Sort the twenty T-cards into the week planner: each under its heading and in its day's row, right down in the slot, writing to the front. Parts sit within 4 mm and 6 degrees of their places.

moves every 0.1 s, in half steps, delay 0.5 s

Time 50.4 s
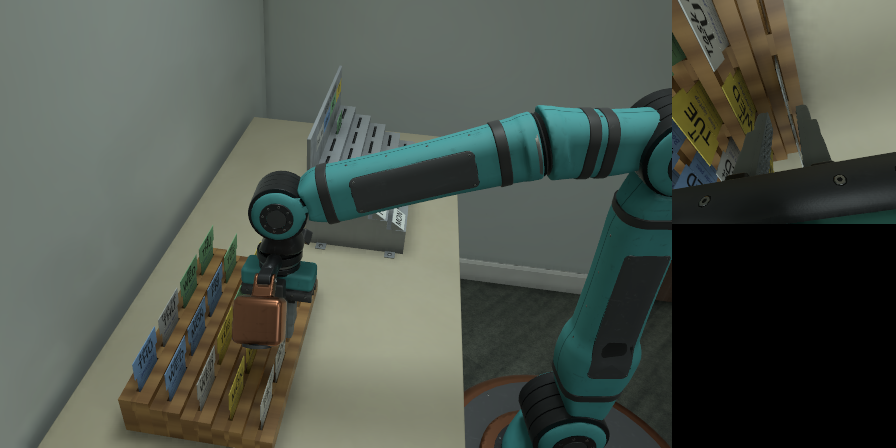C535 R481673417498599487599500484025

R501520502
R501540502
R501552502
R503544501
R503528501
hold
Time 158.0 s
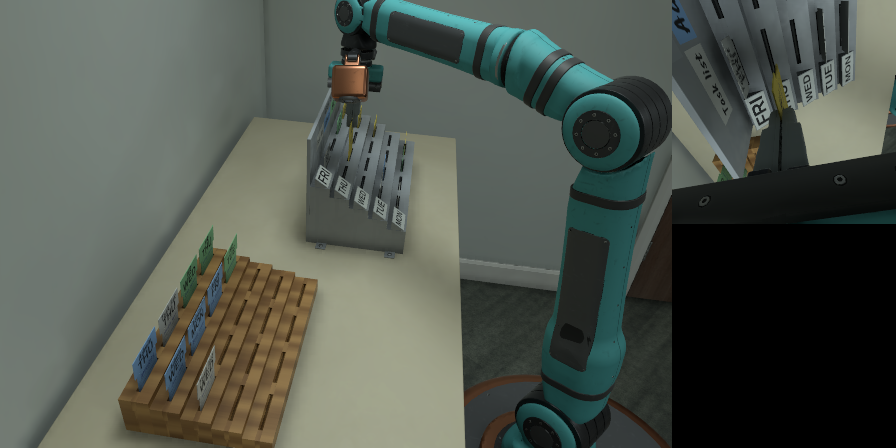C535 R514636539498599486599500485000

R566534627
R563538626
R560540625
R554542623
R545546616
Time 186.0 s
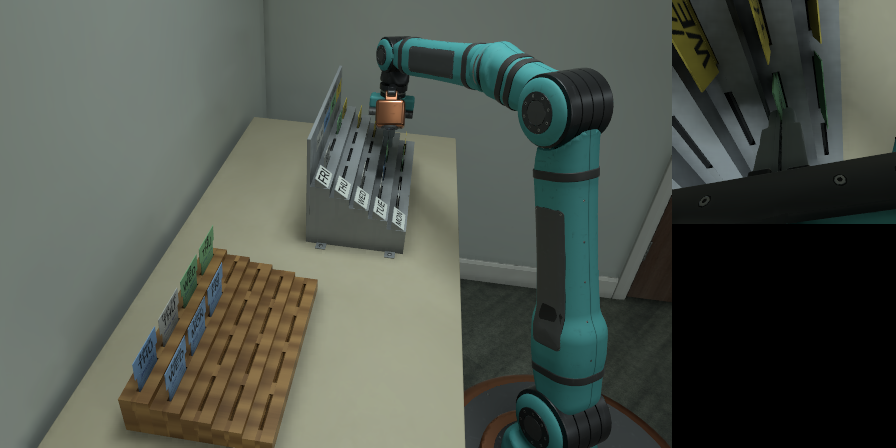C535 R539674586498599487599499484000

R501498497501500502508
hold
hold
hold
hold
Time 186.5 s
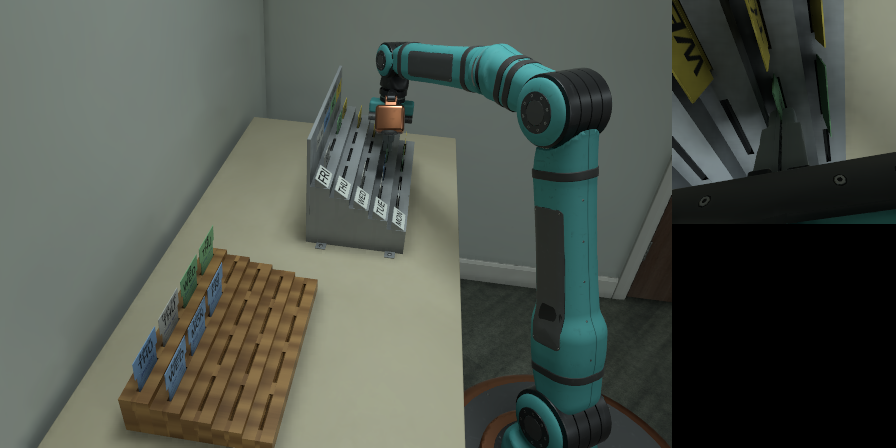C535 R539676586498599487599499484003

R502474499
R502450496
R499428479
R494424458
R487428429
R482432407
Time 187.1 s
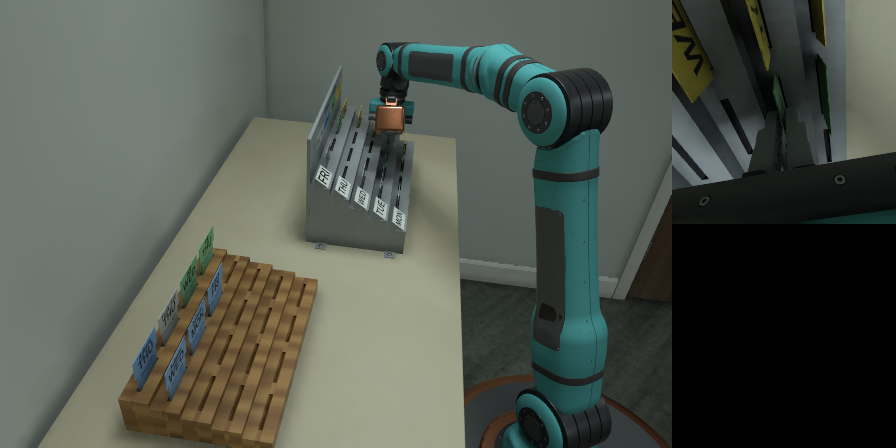C535 R539676586498599487599500484007

R477440384
R473446372
R468456363
R466462360
R462470358
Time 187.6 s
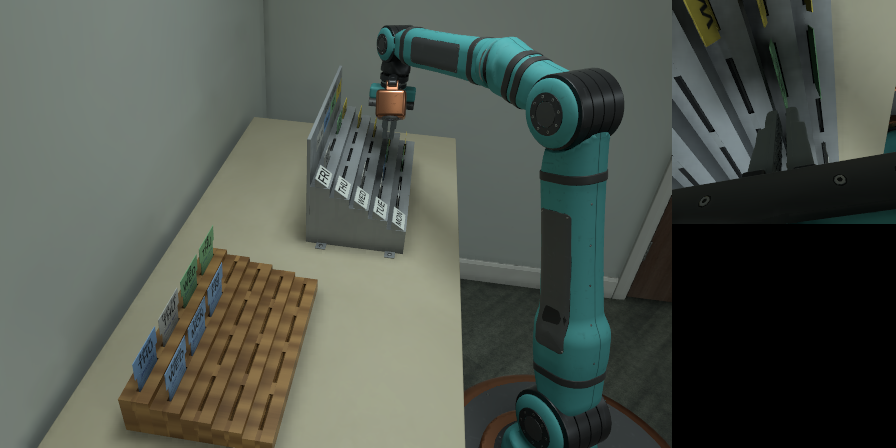C535 R538664581498599487599500485007

R458476358
R453482359
R450486361
R445488361
R439492363
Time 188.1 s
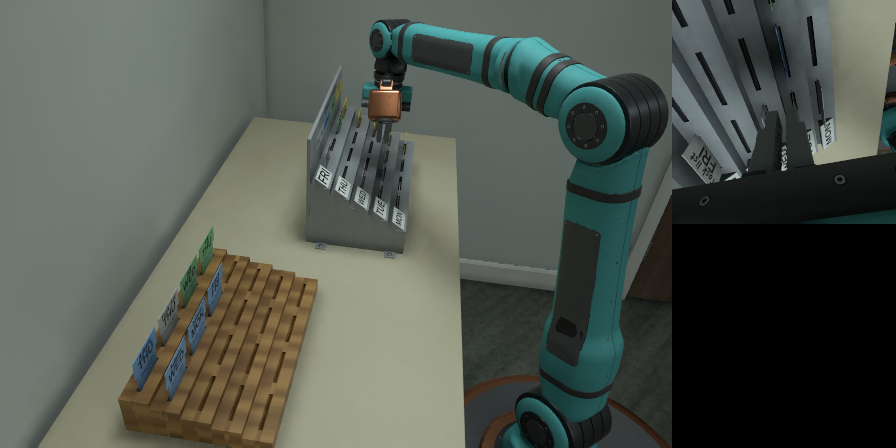C535 R531654553498599488599500484007

R434496366
R428498368
R423500371
R418500374
R413500378498500501500
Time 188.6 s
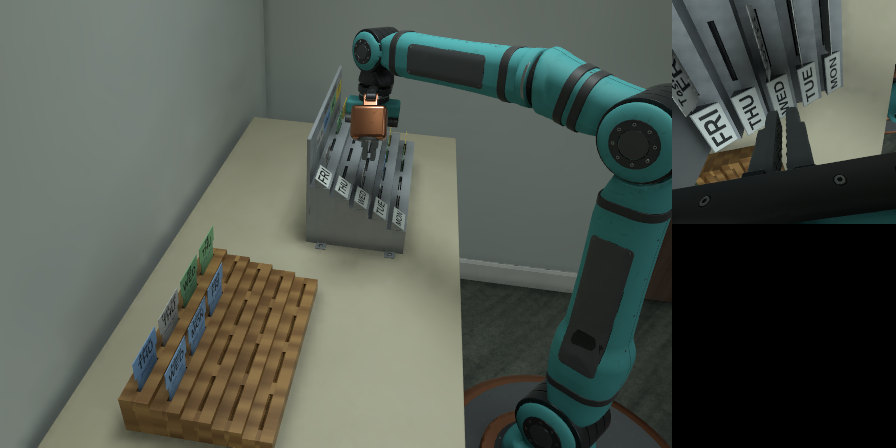C535 R521651525498599488599500484007

R409502383
R404504386
R399506389498500501518
R396508391
R392510396
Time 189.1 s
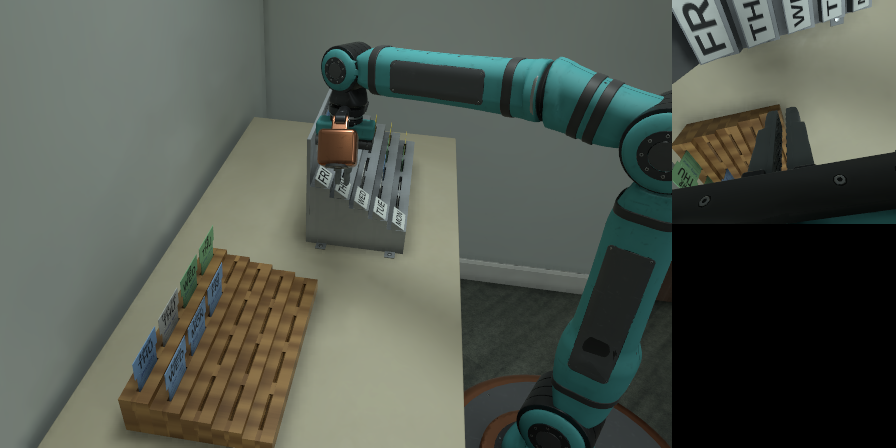C535 R507651501498599488599500484007

R389512400
R387514404
R387520407
R389526410
R397532419
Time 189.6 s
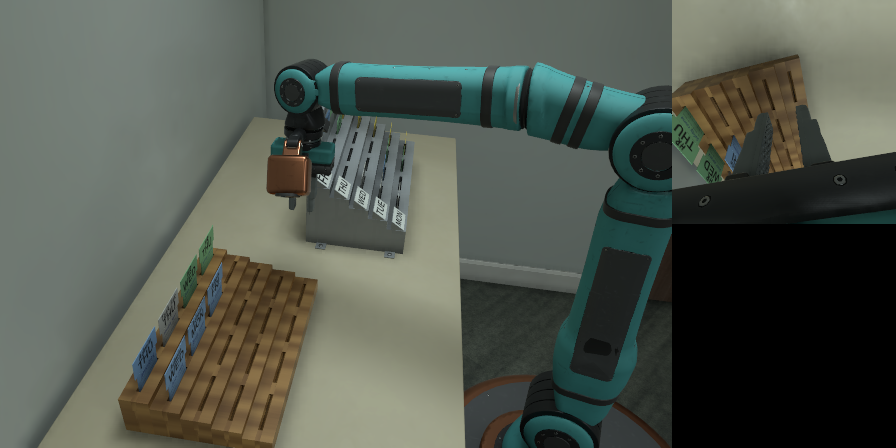C535 R485652476499599488599499484025

R408538429
R425542444
R441540457
R465528475
R484514487
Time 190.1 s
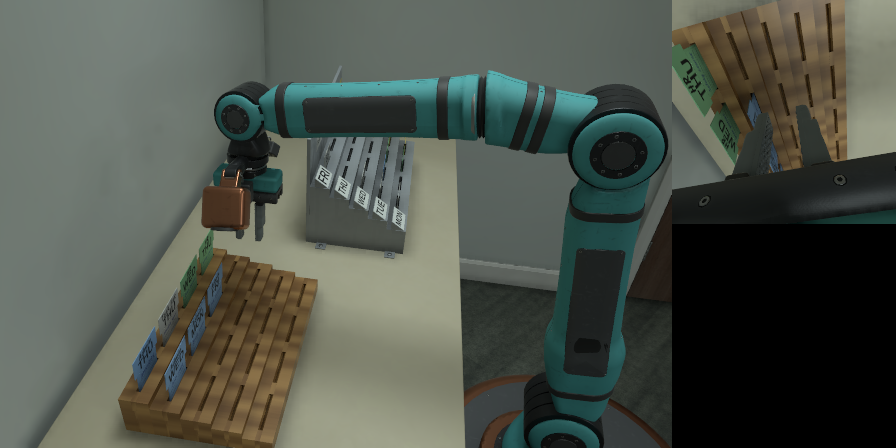C535 R463656456499599487599499484025

hold
hold
hold
R500516500
R502532499
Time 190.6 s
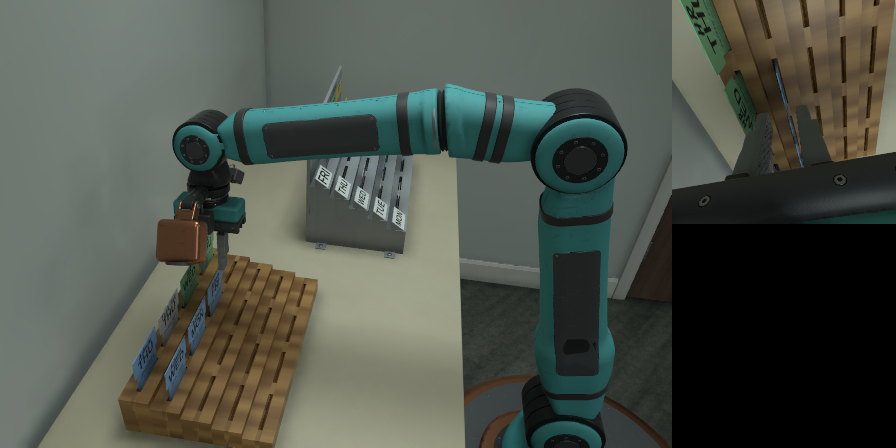C535 R449664447499599487599499484025

R502540499
R502534499
R502520499
R502510499
hold
R502498499500500500490
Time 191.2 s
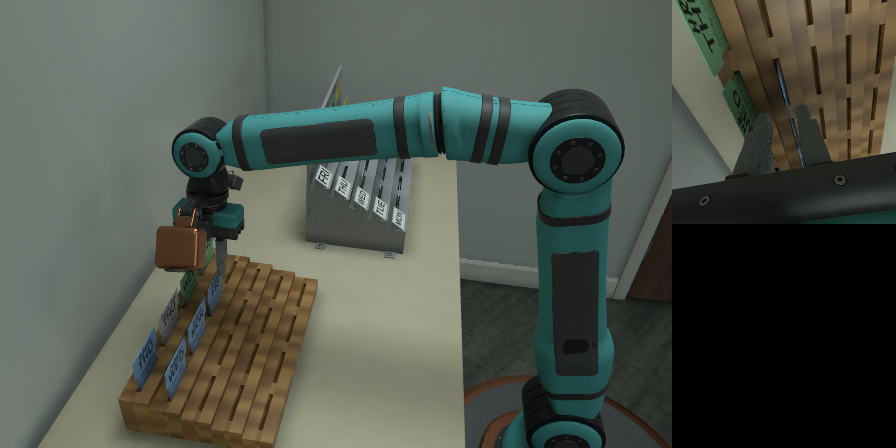C535 R449668446498599487599500484025

hold
hold
hold
R503498501500500500486
hold
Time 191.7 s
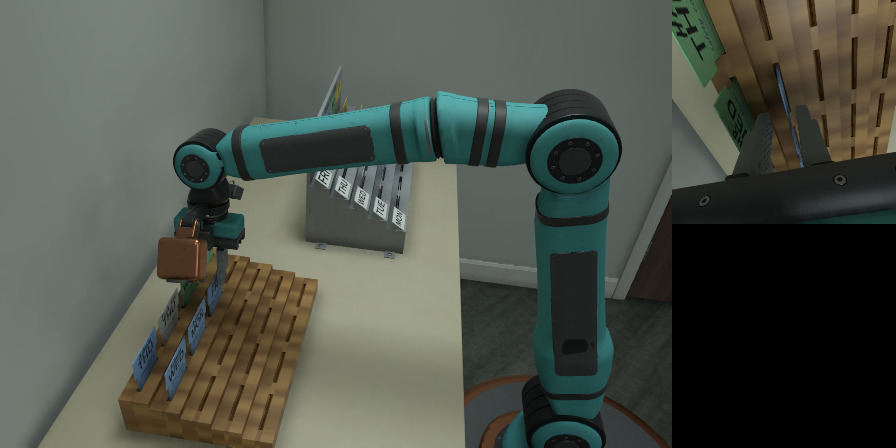C535 R449672446498599487599500484025

hold
hold
R500482500
R500466500
R503446501
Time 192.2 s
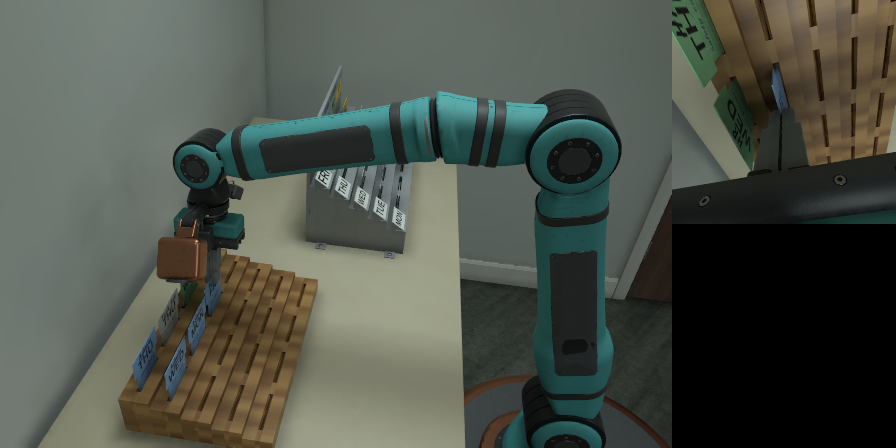C535 R449672446498599487599500484000

R510434508
R525424524
R543420544
R560420563
R572422577501500502500
R581426591
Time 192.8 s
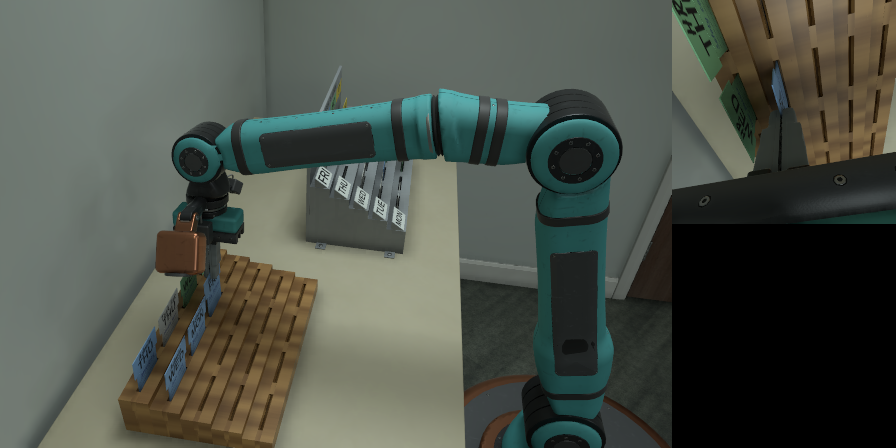C535 R449668446498599487599499484000

R587432596
R588436602
R589442604
R589448607
R587454611
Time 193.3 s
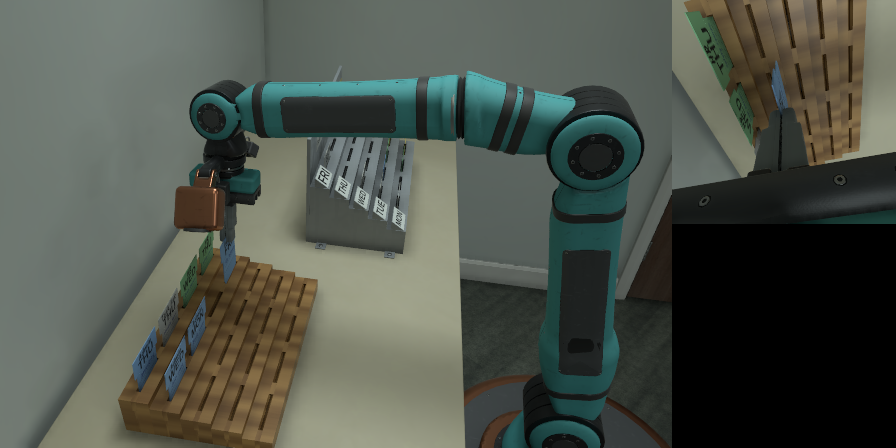C535 R457652455498599487599500484000

R583460613
R580464615
R577470617
R573476622
R569480627
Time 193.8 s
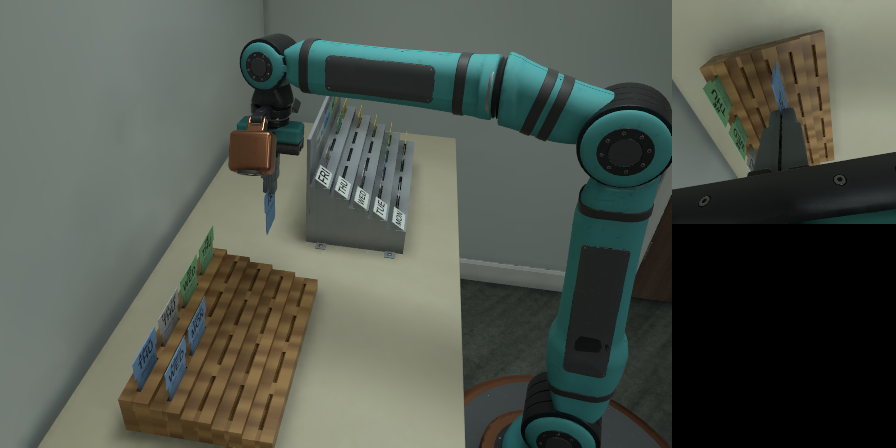C535 R475640476497599487599501484000

R565486632
R560490635501500502500
R556494638
R552498638
R546502640
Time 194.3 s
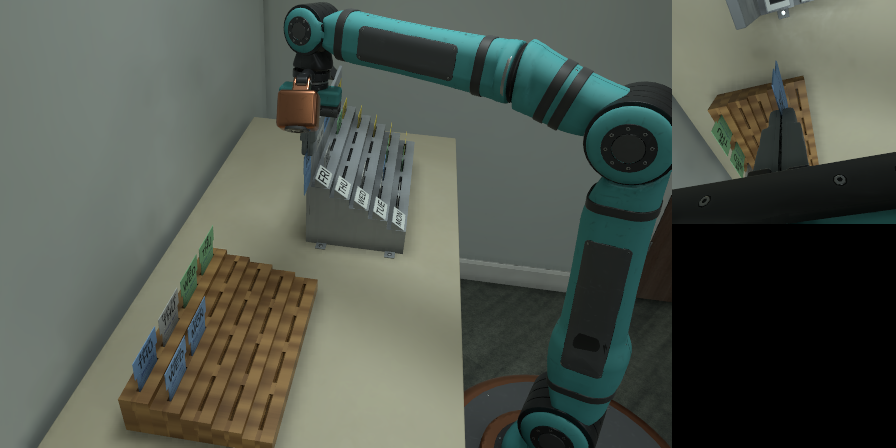C535 R491632500497599487599501484000

R540508641
R533514641
R522520636
R512524624
R497530605
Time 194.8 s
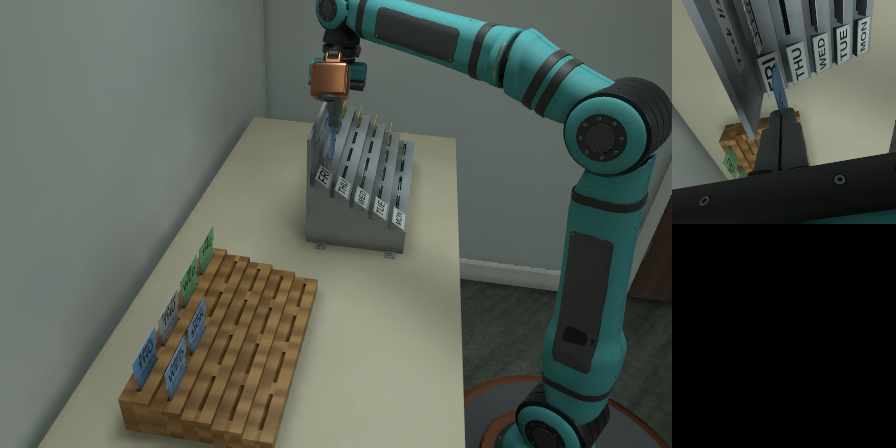C535 R503631528496599486599502485000

R484534582
R472536552
R465532527
R472522509
hold
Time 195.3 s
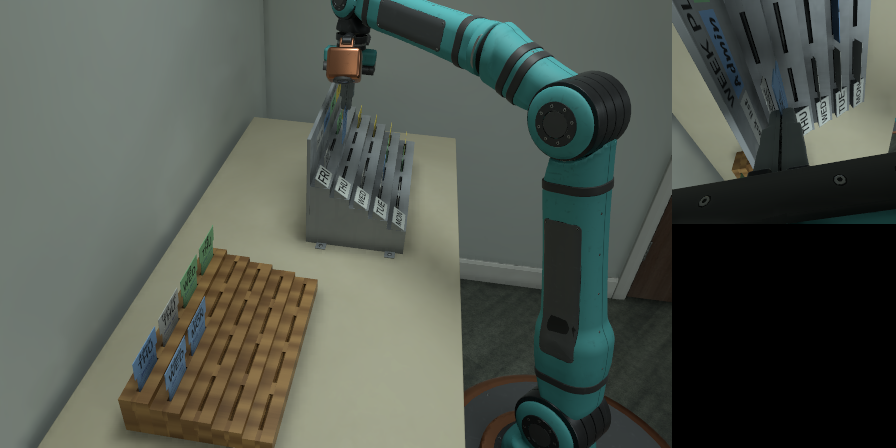C535 R509634556496599486599502485000

hold
hold
hold
hold
R502506499
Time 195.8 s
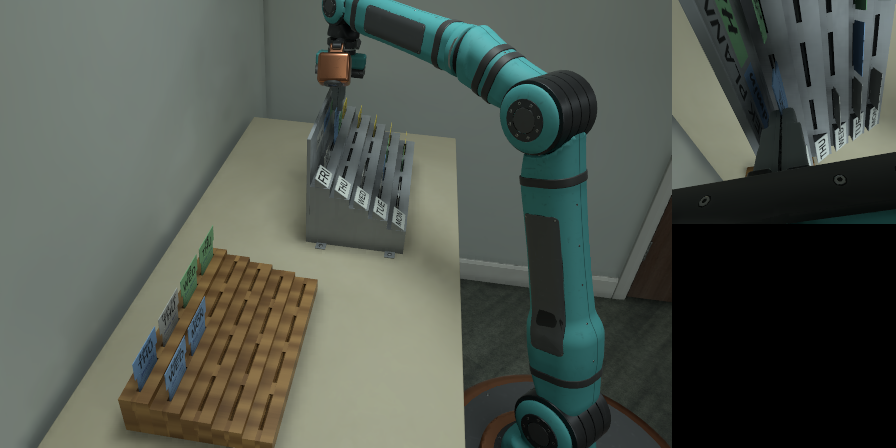C535 R504641568497599487599501484000

R502514499
R501520497
R501522497
R501530497
R502538499
R502544499
R501542497
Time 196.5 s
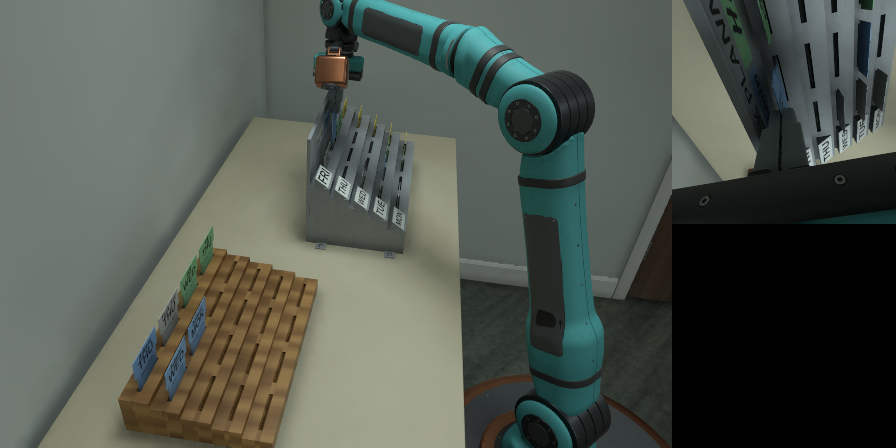C535 R503642568497599487599501484000

R501534497
R501524497
hold
R502504499
hold
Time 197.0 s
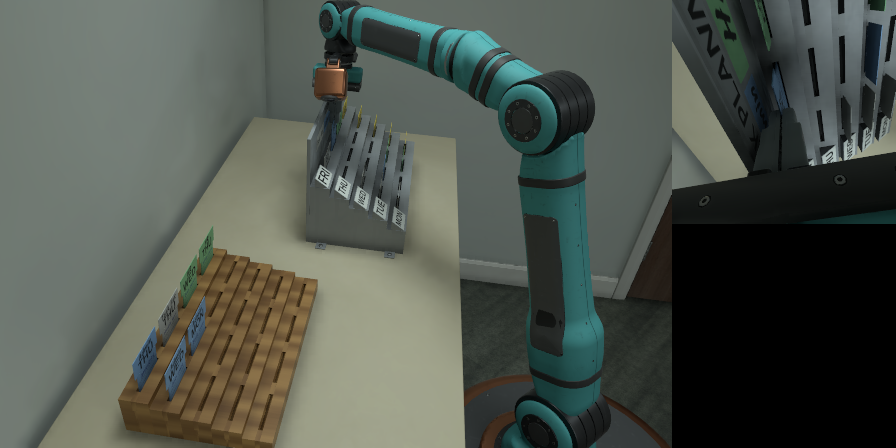C535 R503650568497599487599501484000

hold
hold
hold
hold
hold
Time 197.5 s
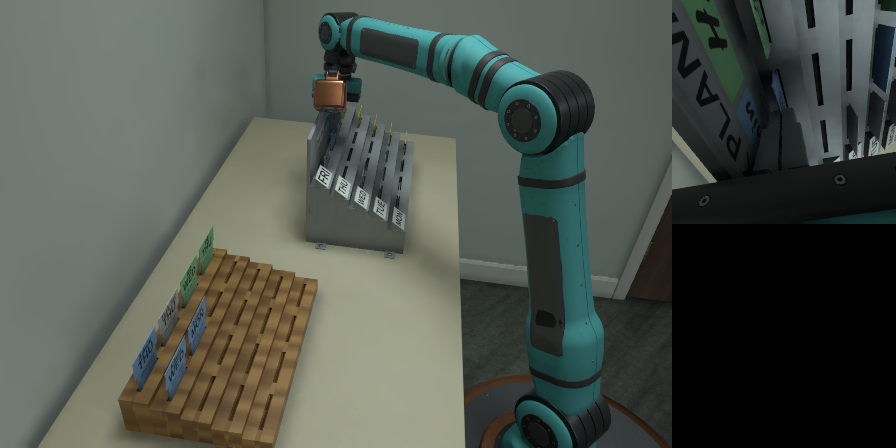C535 R503655568497599487599501484000

R502496496
hold
hold
R502496499500500500510
R502496499500500500507
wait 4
R517478486
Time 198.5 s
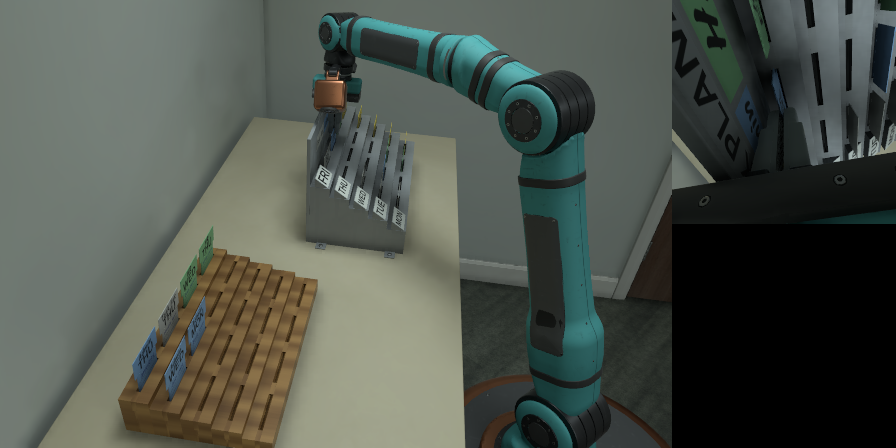C535 R503655568497599487599501484008

R530462473
R541450454
R539452439
R529462424
R517470413
R504478400
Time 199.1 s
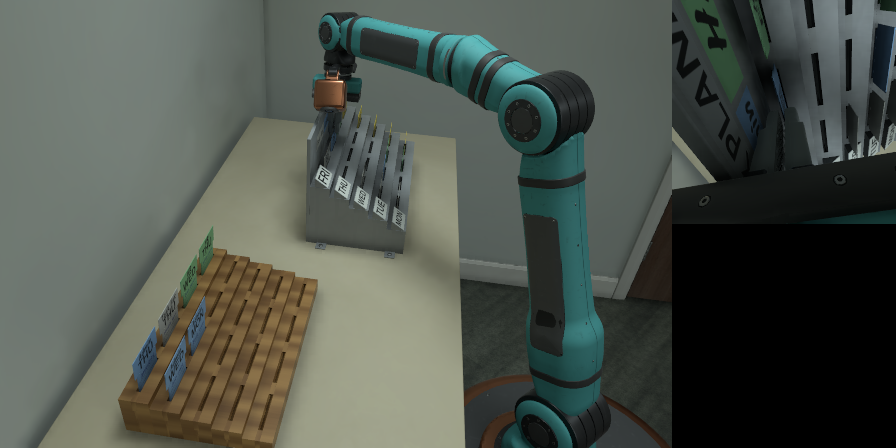C535 R503655568497599487599501484005

R493482390
R483486382
R480492377
R473496374
R469500372500500500500
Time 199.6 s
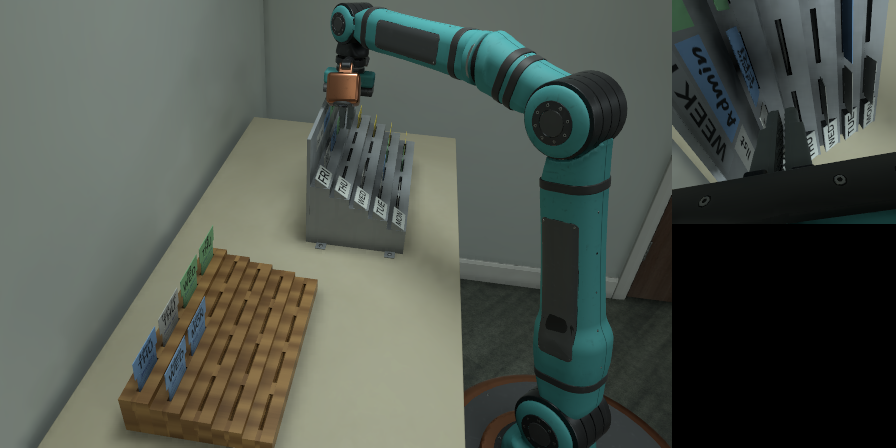C535 R510646555496599487599501484005

R463504374
R461508375
R457510380
R456512381
R451512384
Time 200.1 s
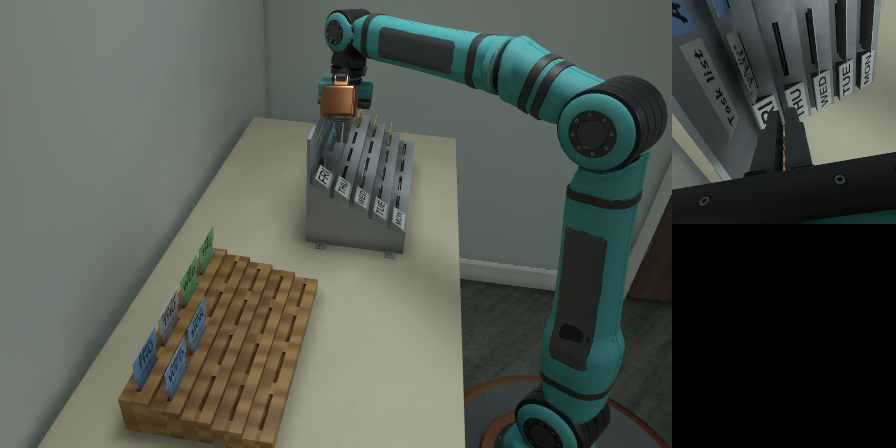C535 R507644535497599487599501484005

R447512386
R444512389
R441514391
R439512392
R437512393499500498500
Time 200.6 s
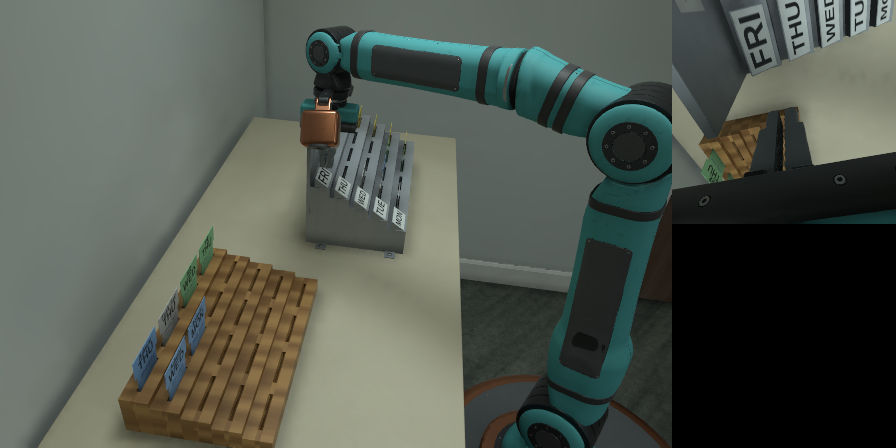C535 R498647507497599488599501484005

R434512392
R432512392
R429510391498500501500
R429508388498500501520
R427510388
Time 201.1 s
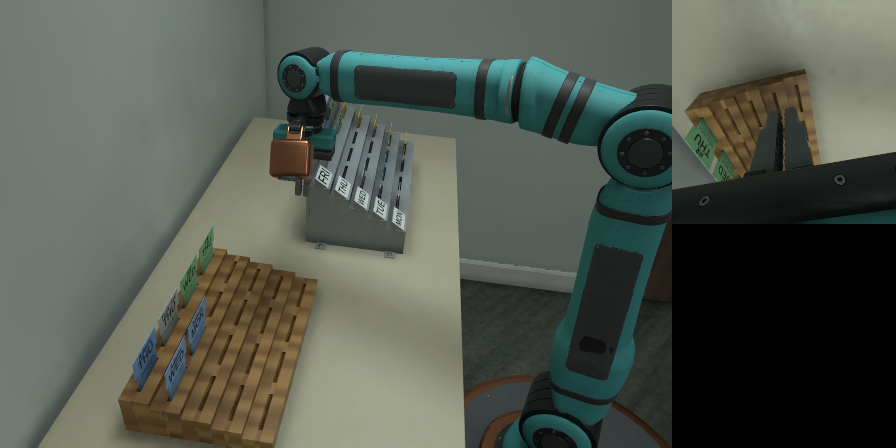C535 R486650484497599488599501484005

R427512388
R427514388
R429516391
R431520395
R434524400
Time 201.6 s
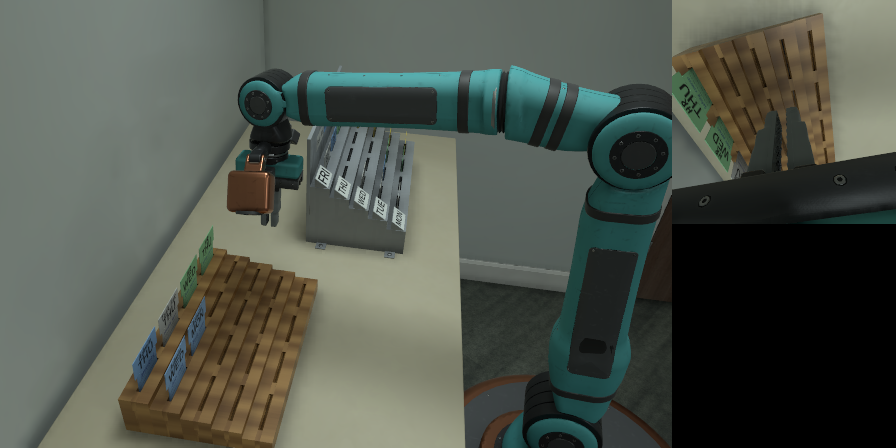C535 R474652465498599488599500484007

R441528410
R449532421
R460536438
R469534453
R481524472
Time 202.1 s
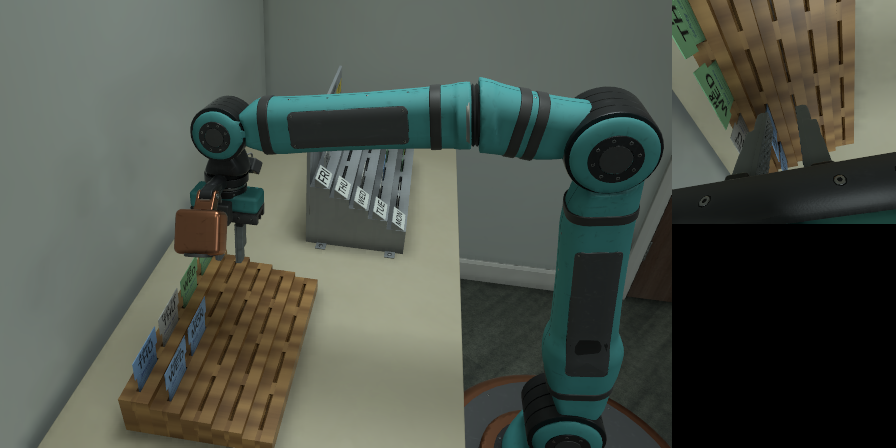C535 R457656440499599488599499484025

hold
hold
hold
hold
hold
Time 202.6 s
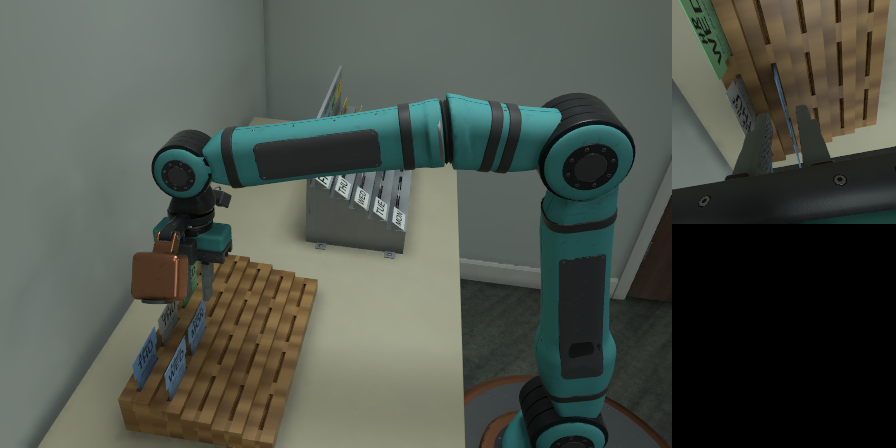C535 R447663424499599488599499484025

hold
R502498503
hold
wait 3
R503520501
R503540501
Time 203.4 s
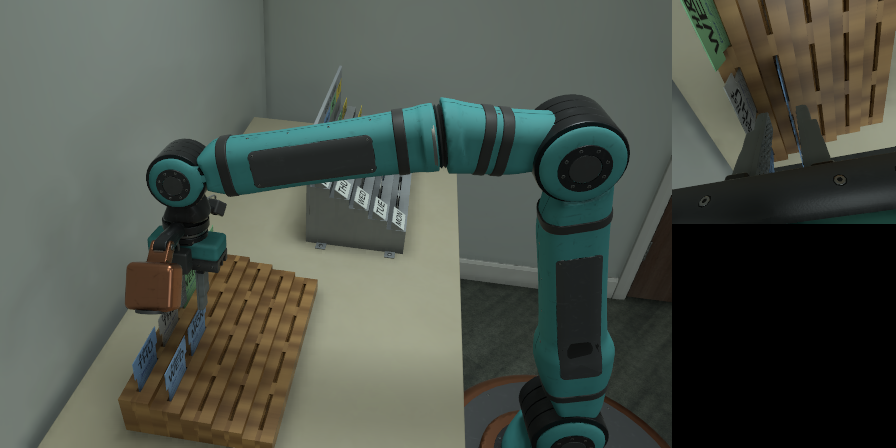C535 R445665423498599487599500484025

R503552501
R503546501
R503528501
hold
hold
R502498499500500500490
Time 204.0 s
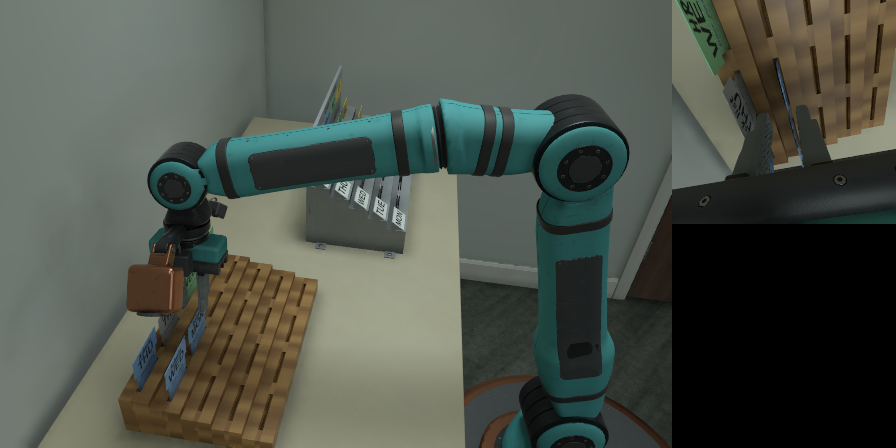C535 R445667423498599487599500484025

hold
hold
hold
R501496502500500500486
hold
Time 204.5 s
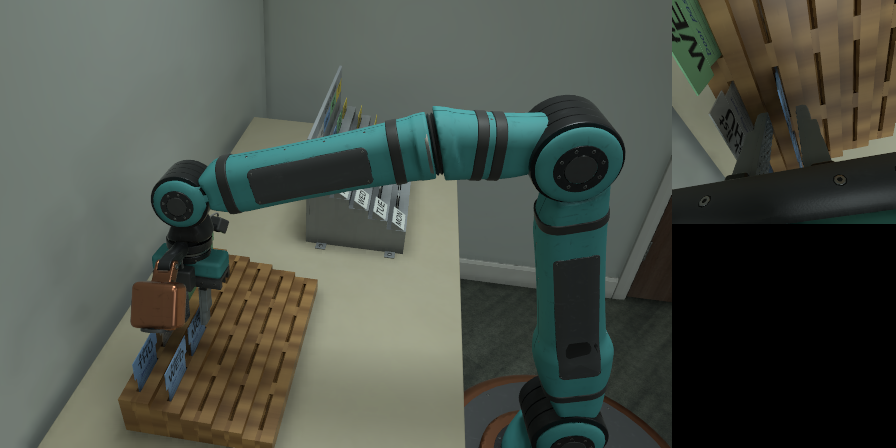C535 R446674423498599487599500484025

hold
R502498499
hold
hold
hold
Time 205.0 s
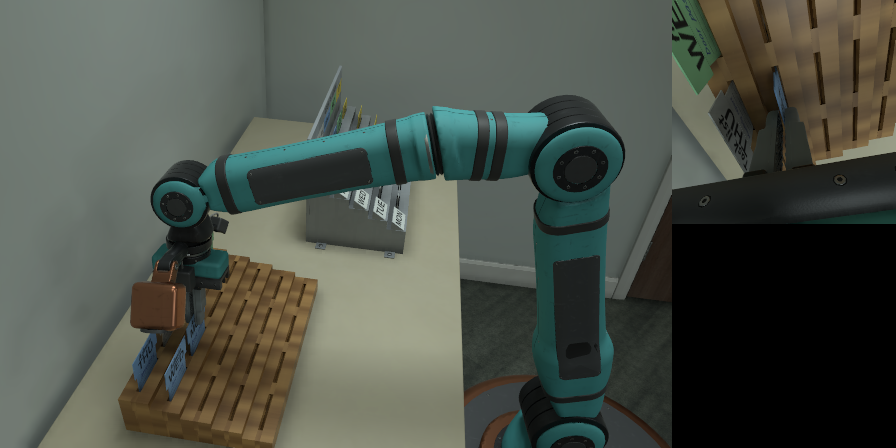C535 R446674423498599487599500484005

R503472501
R504444502
R514418517
R527408535
R544406560
R559410579
R568418594
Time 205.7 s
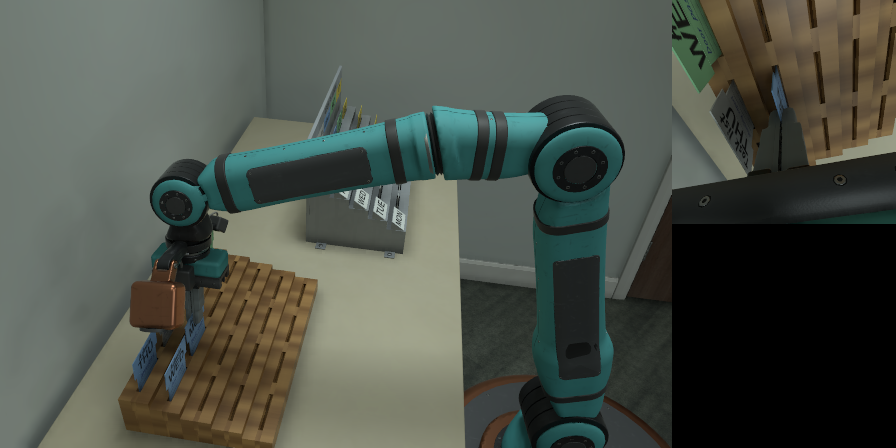C535 R445672423499599487599499484000

R574424602
R577434607
R581442609
R583450613
R585456616
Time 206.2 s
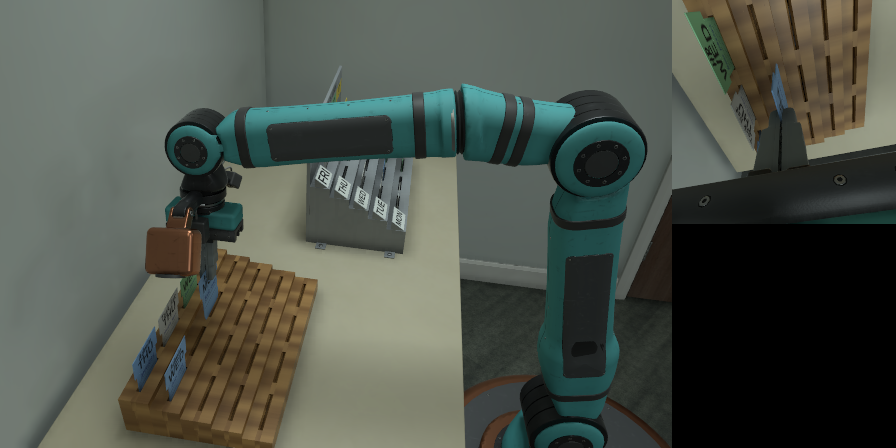C535 R452654433498599487599500484000

R587462618
R585466619
R585472619
R586476621
R588482620
